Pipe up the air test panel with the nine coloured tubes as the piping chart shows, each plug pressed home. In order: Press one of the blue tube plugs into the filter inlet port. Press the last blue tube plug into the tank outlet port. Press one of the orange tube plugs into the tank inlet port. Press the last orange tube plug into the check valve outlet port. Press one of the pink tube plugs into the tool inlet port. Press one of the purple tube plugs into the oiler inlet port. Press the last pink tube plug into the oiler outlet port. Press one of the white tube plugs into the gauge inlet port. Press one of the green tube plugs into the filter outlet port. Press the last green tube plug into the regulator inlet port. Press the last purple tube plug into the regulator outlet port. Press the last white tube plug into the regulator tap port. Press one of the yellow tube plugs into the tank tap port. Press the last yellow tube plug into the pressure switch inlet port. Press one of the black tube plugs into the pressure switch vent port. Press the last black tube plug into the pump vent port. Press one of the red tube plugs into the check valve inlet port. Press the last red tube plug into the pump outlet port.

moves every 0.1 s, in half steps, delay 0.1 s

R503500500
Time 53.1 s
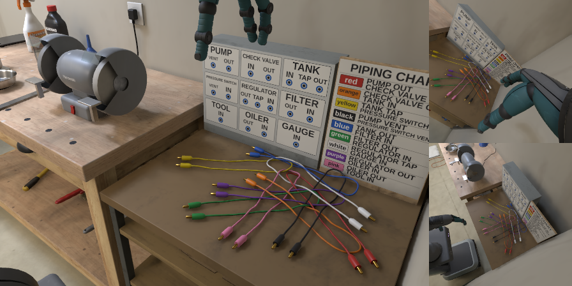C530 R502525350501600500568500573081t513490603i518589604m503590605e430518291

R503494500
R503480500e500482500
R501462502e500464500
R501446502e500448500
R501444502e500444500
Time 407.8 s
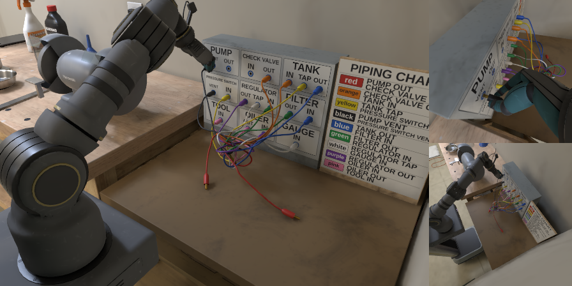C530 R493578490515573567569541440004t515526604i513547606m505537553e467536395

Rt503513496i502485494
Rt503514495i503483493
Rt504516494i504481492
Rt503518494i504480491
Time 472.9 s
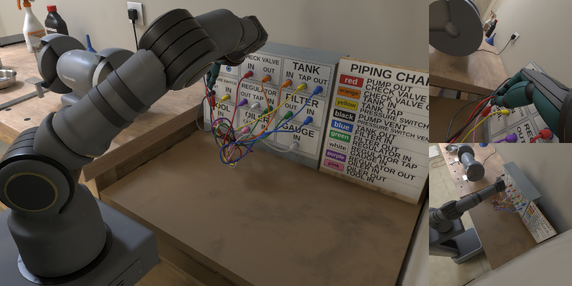C530 R493581466480597516464478591000t513533606i514544606m506538553e483530365

R462478474500490486500
R456492471499490487500
R452502469497492488500
R448514467496492490500
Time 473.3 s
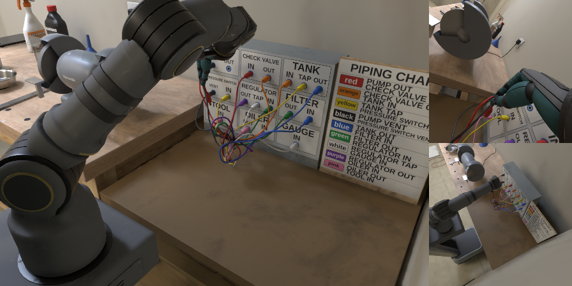C530 R487578462488598516457481588000t513533606i514544606m506538553e479524360

R450520465495492492500
R451526467492492495500
R455530470490494499500
R460536471489496505500
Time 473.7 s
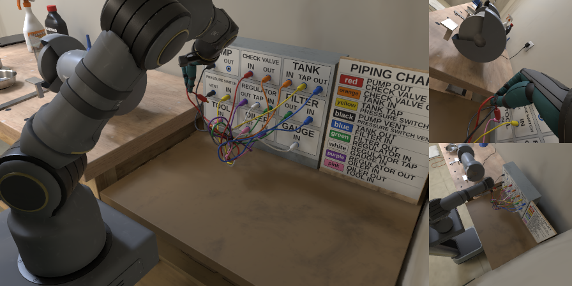C530 R478582456492599512453486587000t513533606i514544606m506538553e475520356

R465542470489496509500
R467546471488496510500
R468548473487498513500
R472548475485500514500
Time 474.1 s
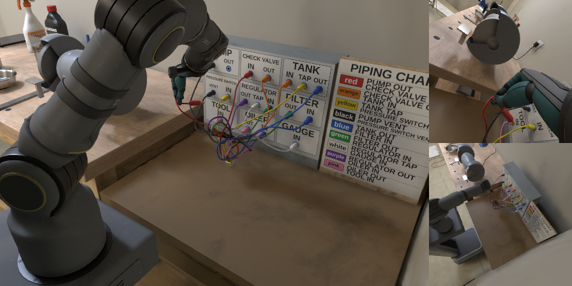C530 R472589451487599505451489587000t513534605i514543605m506538553e476520356

R475548476483502518500
R481548477482502521500
R486548478481504526500
R490546480481506526500
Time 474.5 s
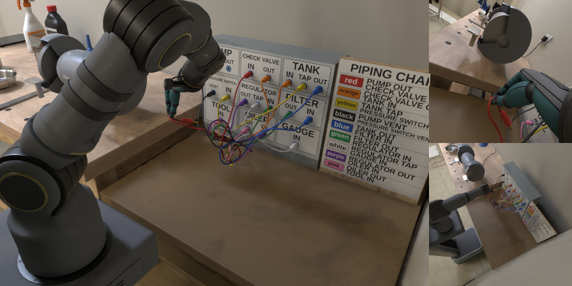C530 R468597447477597496453493588000t513534605i514543605m506538553e479523357

R491542482483506525500
R493534485487504520500
R495524489491504515500
R498514494
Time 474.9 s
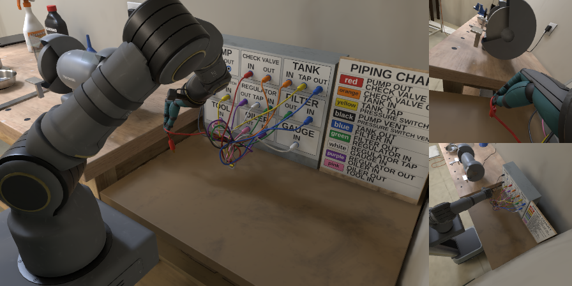C530 R466604443463592488457495590000t513534605i514543605m506538553e483528359

hold
hold
hold
hold
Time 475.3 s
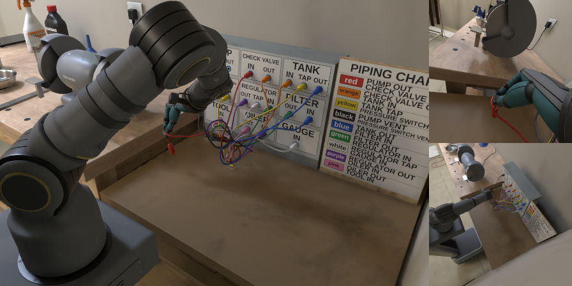C530 R465605443461591487458495590000t513534605i514543605m506538553e483528359

R497502502503500498500
R493506504505500497500
R485514510510500494500
R480520513515500493500
